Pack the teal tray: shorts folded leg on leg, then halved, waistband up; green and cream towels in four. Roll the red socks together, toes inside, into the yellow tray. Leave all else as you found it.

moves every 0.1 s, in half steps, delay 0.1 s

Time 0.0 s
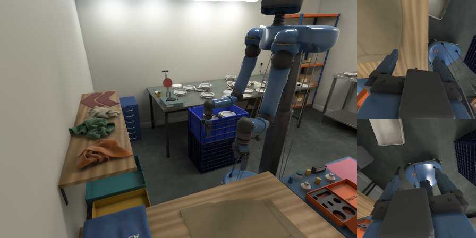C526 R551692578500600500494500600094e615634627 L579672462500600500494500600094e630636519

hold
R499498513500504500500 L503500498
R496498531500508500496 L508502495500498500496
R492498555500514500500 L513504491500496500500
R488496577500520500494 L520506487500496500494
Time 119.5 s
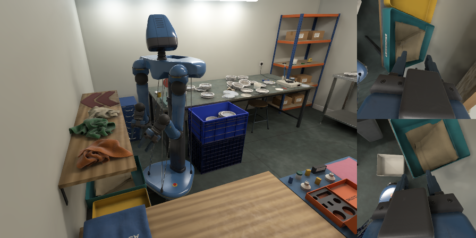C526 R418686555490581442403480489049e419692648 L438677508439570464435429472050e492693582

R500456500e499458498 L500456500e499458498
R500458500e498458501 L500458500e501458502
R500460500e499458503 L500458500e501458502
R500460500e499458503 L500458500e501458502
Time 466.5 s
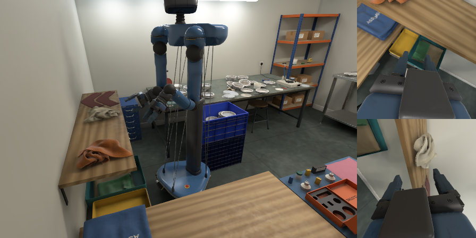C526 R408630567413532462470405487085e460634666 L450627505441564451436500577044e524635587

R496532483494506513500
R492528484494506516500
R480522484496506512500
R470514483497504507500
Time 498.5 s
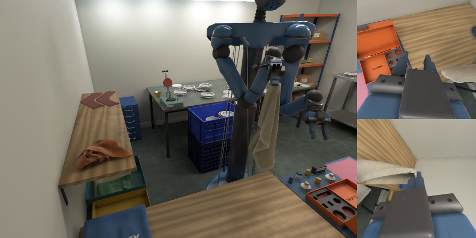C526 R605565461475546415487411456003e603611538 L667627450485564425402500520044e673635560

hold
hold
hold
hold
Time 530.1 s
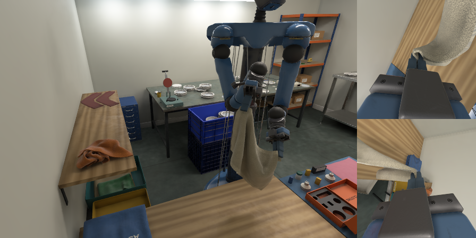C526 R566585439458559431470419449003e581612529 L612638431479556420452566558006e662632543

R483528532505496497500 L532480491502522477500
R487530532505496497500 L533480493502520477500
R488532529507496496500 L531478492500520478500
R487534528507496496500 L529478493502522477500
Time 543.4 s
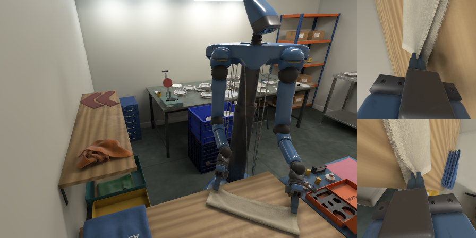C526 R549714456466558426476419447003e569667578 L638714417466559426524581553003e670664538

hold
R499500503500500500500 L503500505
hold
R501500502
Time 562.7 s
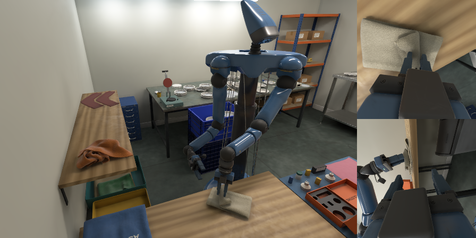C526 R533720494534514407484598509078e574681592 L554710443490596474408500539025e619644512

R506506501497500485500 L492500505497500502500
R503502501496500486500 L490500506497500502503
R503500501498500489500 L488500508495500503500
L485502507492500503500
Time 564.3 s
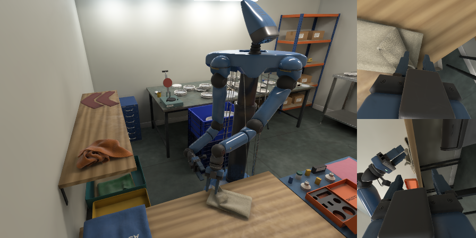C526 R535721494535507407497600506078e572681591 L541712450483590459408500539039e615647520

L482500509495500503500
L482500509497500502500
L482500509497500502500
L484500508496500500500
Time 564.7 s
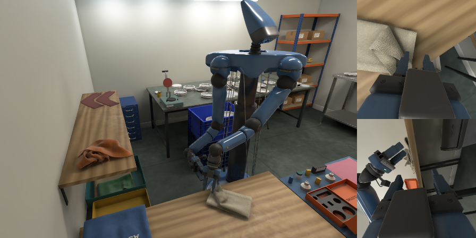C526 R535721494535507407497600506078e572681591 L537712452481588456408500539039e613645521

L484500508496500500500
L482500509497500502500
L482498509497500502500
L482498509497500502500
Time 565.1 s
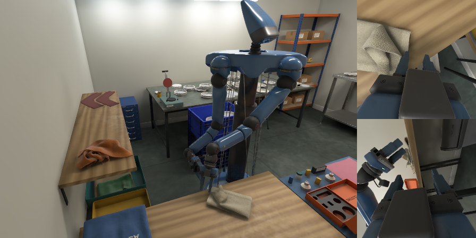C526 R535721494535507407497600506078e572681591 L533712454480586454408500539039e610643522

L482500509497500502500
L482498509495500503500
L487494509
L493490507498500501500
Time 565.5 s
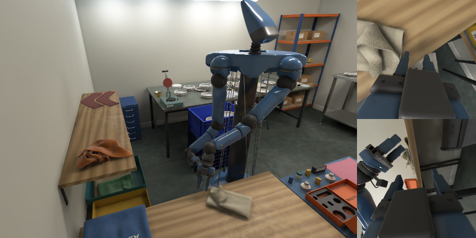C526 R535721494535507407497600506078e572681591 L529712455479584451408500539039e608640523

L494484506498500501500
L499484506
L499480503
L498480501500500500503
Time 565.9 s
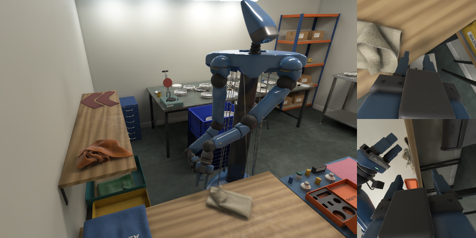C526 R535721494535507407497600506078e572681591 L527709457478584450408500539039e608642525

L499480503
L501480502502500499505
L504482500503500498500
L509482499503500498505
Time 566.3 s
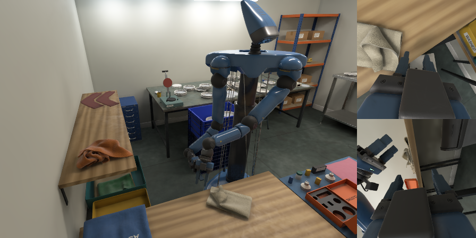C526 R535721494535507407497600506078e572681591 L527705457479584450408500539041e609643525

L513484499503500498500
L514486496503500498500
L516488495504500500500
L517490496503500498503
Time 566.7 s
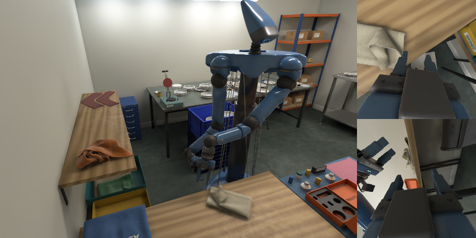C526 R535721494535507407497600506078e572681591 L530701457480586453408500539046e610645525

L518492495503500498500
L518492495
L518494495502500499500
L518494495503500498503
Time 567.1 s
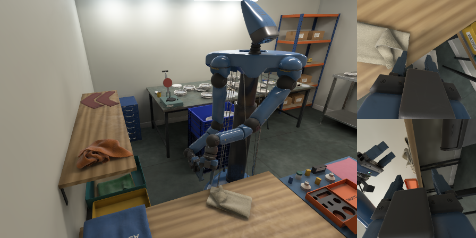C526 R535721494535507407497600506078e572681591 L534699456480587455408500539049e613648524

L514494496
L509496496
hold
hold
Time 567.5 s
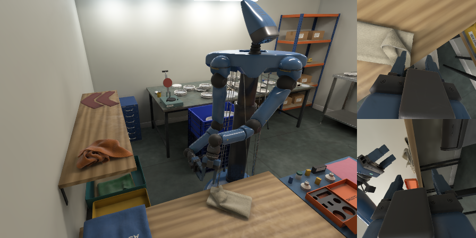C526 R535721494535507407497600506078e572681591 L537698455481588456408500539052e615649524

hold
hold
hold
R501500502
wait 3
L508498495502500499497
L517496486502500499492
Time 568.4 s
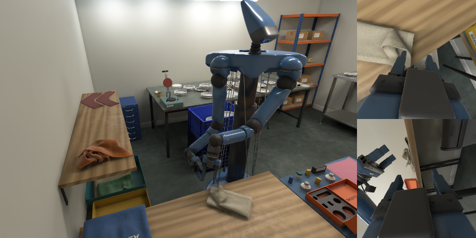C526 R535721495535507407497600506078e572681591 L537698455481588456408500539052e615649524

R500500500 L526496478
L533496474502502499486
L535496470
L535496470503502501494
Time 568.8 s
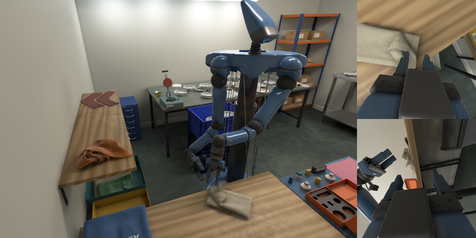C526 R535721495535507407497600506078e572681591 L542698451482589457408500540038e618651522

L535498470503502501500
L535500470502502499495
L534500471502502499500
L535498470502502499495
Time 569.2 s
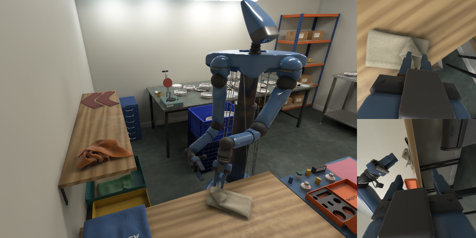C526 R535721495535507407497600506078e572681591 L550697444481589459409500542027e622653519

L535500470502504499500
L533504470502504499496
L533506470500504500500
L531510471500504500496
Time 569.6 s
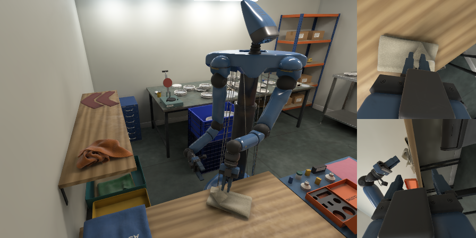C526 R535721495535507407497600506078e572681591 L558698437481590461410500544018e626653516

L531514471500504500500
L529518472500504500495
L525526477500506500500
L520532480498506501500
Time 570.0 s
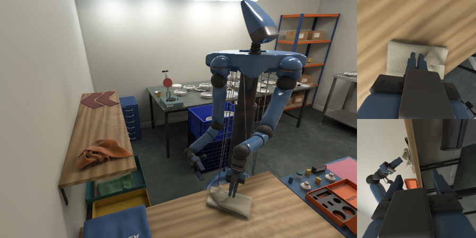C526 R535721495535507407497600506078e572681591 L565701431479590462412499547009e630654513

L511538488498506501500
L505540492497506499500
L501534497497504499500
L500524500498502501500
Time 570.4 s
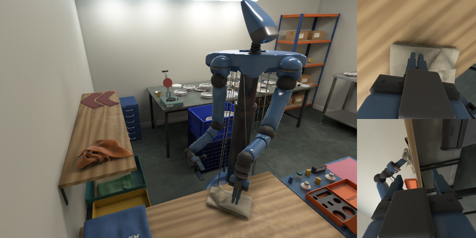C526 R535721495535507407497600506078e572681591 L568709428477590462414500551009e632654512

L500512500
hold
hold
hold
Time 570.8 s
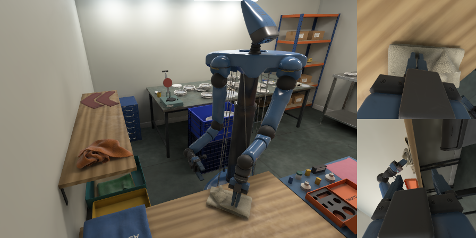C526 R535721495535507407497600506078e572681591 L568713428476589461414500552009e632654512

L497500502
L492500505498502501500
L485498507
L484498508497502502500
L483498506497504502500
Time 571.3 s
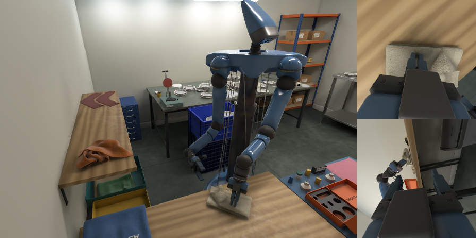C526 R535721495535507407497600506078e572681591 L566713429476589461415500553009e631654512

L482500509497504502500
L480498510
L482500509498502501500
L483498506497504502500
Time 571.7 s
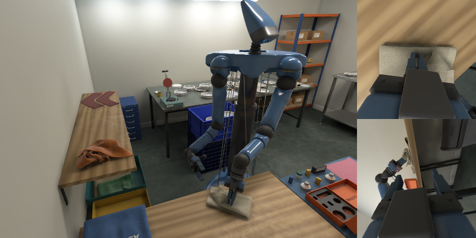C526 R535721495535507407497600506078e572681591 L562713430474588460416500554009e630655514

L481498507497504502500
L482498509497502502500
L482498509497502502500
L482500509497502502500
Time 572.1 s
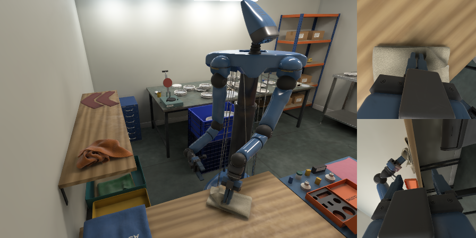C526 R535721495535507407497600506078e572681591 L558712432472586458417500556009e629654515

L481500507497502502500
L481500507498504501500
L481498507497504502500
L482498509498504504500
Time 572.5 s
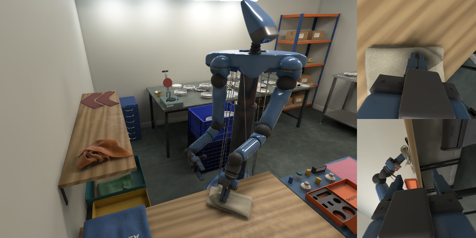C526 R535721495535507407497600506078e572681591 L553712434470585457419500558009e627654515

L482500509498504504500
L481498507495504503500
L481498507
L482500509497504502500
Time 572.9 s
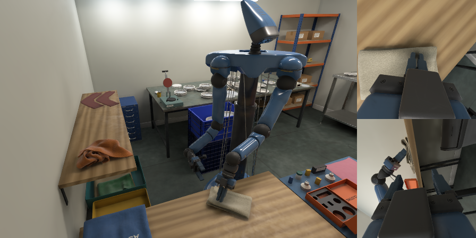C526 R535721495535507407497600506078e572681591 L549712435466583455420500561009e626654516

L482500509496504505500
L484500508498504504500
L483498506497504502500
L481498507497504502500
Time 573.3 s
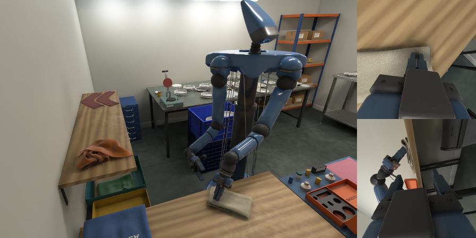C526 R535721495535507407497600506078e572681591 L545712437463581455422500563009e625654517

L480500510497502502500
L480498510495502503500
L483498511496504505500
L483498511498504504500
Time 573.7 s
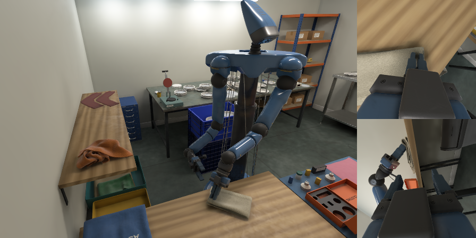C526 R535721495535507407497600506078e572681591 L541712439461579453423500564009e624653518

L482498509497504502500
L482498509497504502500
L483500511498504504500
L487500509498502504500
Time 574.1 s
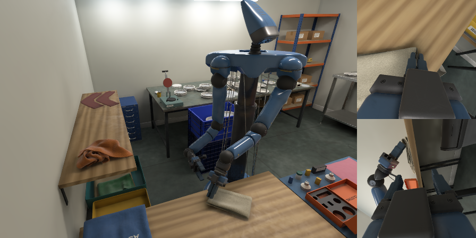C526 R535721495535507407497600506078e572681591 L537712441457577452425500567009e623653519

L492500505
L495498503
hold
hold
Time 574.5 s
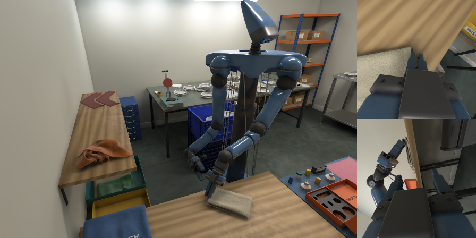C526 R535721495535507407497600506078e572681591 L535712442456576452426500567009e622653520

hold
L501490502499500498503
L500480504501498497512
L502472506504494495500
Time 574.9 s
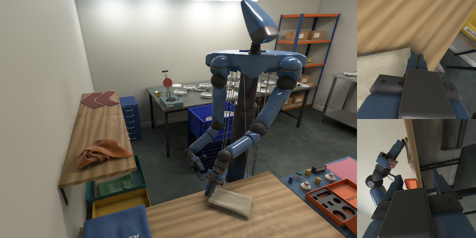C526 R535721495535507407497600506078e572681591 L535710443456576452426500567009e622653520

L504466507507490493522
L515472505513488491500
L529482501517486489508
L538490497514486489500
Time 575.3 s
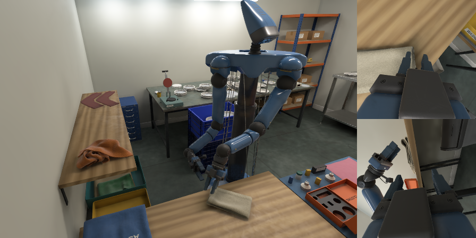C526 R535721495535507407497600506078e572681591 L537704444465582455421500561037e621652520

L544494498512488490507
L546496497513490491500
L547496496513490491509
L546498497513490491500
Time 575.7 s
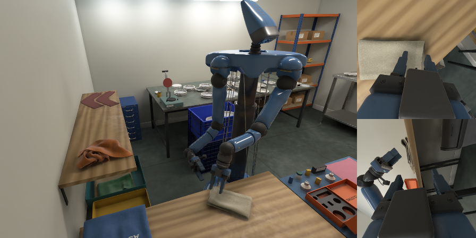C526 R535721495535507407497600506078e572681591 L547703443474588461416500554052e622652518

L544500495513490491500
L543506494513490491500
L542510495513490491500
L539520494513490491500
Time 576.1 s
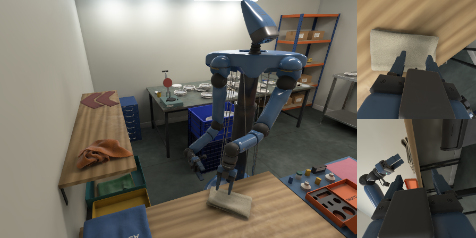C526 R535721495535507407497600506078e572681591 L557704442483593469412500547055e624652516

L533528493513492491500
L529532493513494494500
L526532495511494495500
L519528497507496496500
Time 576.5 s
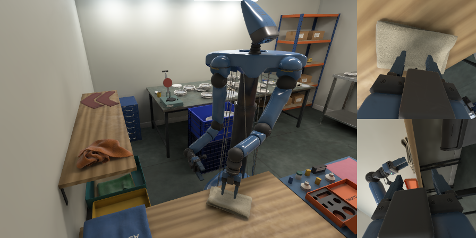C526 R535721495535507407497600506078e572681591 L564710441489597477409500542055e625650512

L512518497505496497500
L506508498
hold
hold
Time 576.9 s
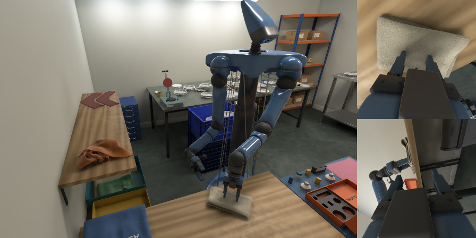C526 R535721495535507407497600506078e572681591 L566714440492598481408500540055e625648510

hold
L501500502
hold
L500502500
hold
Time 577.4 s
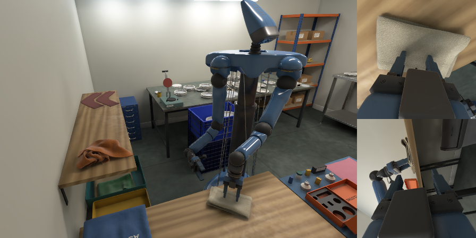C526 R535721495535507407497600506078e572681591 L566714440492598480408500540055e625648510

L500498500
L500498500
hold
L500502500
hold
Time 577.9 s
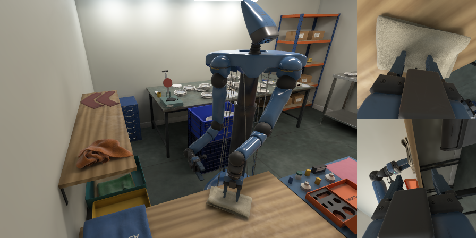C526 R535721495535507407497600506078e572681591 L566714440492598480408500540055e625648510

hold
L500500500
hold
L500502500
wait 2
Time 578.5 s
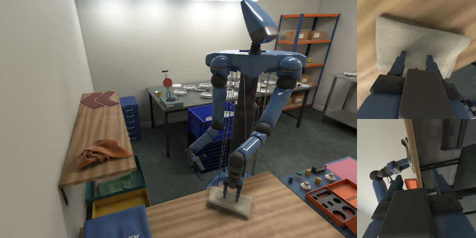C526 R535721495535507407497600506078e572681591 L566714440492598480408500540055e625648510

L500502500
hold
hold
hold
L500500500500502500500
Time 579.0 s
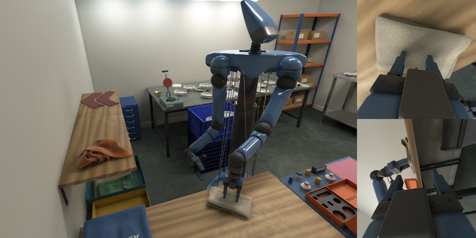C526 R535721495535507407497600506078e572681591 L566715440492598480408500540055e625648510

L498502501500506500500
L495502503500510500500
L494502506500514500500
L495502508500516500500
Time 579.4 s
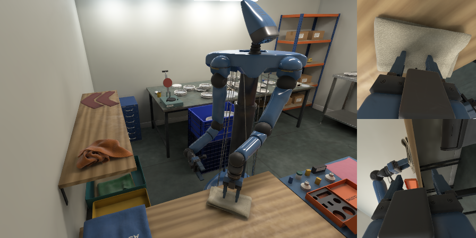C526 R535721495535507407497600506078e572681591 L565715441491598481411500545054e625648510

L495502508500518500500
L493502507500518500500
L493500507500518500500
L493500507501518502500
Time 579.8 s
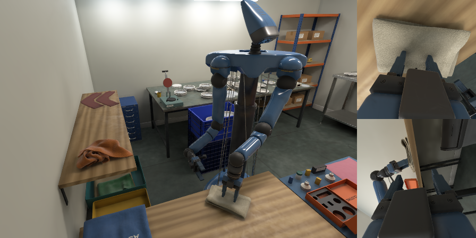C526 R535721495535507407497600506078e572681591 L564715442489598482417501556054e625648510

L494502506501516502500
L494502506500516500500
L493502507500518500500
L493502507500518500500
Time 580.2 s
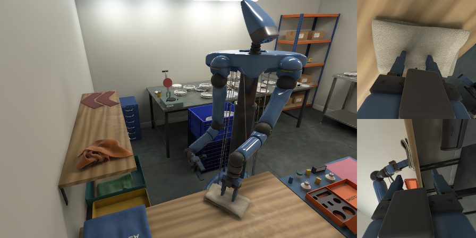C526 R535721495535507407497600506078e572681591 L563715444486598484426500567054e625649511

L494502506500518500500
L495502508502518499500
L495504508502516499500
L493502507500516500500
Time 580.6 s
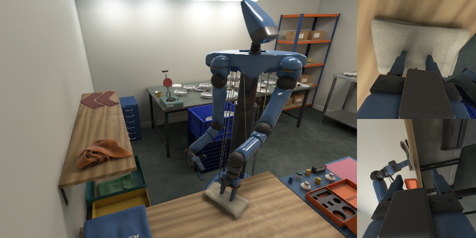C526 R535721495535507407497600506078e572681591 L562716445484598487435500576054e625649511

L493502507500518500500
L494502509500518500500
L494502509501518502500
L495502508501518502500
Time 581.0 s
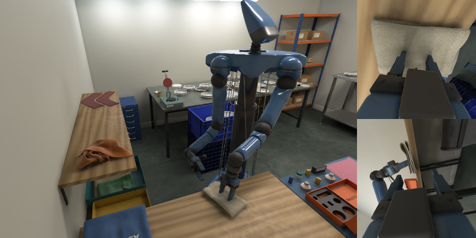C526 R535721495535507407497600506078e572681591 L560716447483598489446500584054e625648511

L494502506500516500500
L494502506500516500500
L493502507500518500500
L495502508500516500500
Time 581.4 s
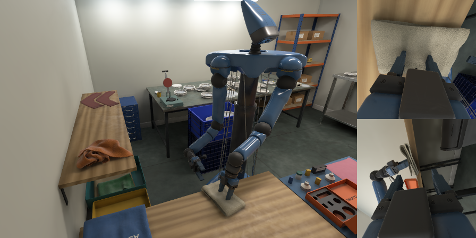C526 R535721495535507407497600506078e572681591 L559716448481598491458500591054e625648511

L497502507500512500500
hold
L499502503502502499500
hold
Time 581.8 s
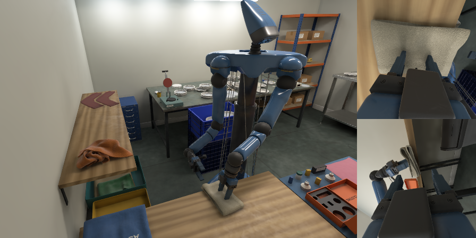C526 R535721495535507407497600506078e572681591 L558716449480598492465500594054e624648511

L500502500
hold
hold
R505498497499500498500
R512498490497500499500
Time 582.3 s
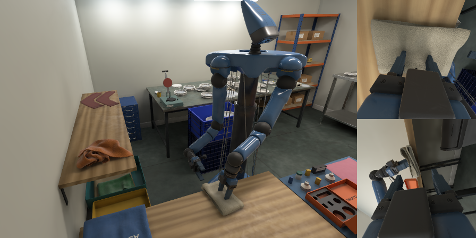C526 R535721495535507407497600506078e572681591 L558716449481598493465500594054e624647510

R518498484496502498500
R522498479493502497500
R524498478493500497500
R523498476494500499500
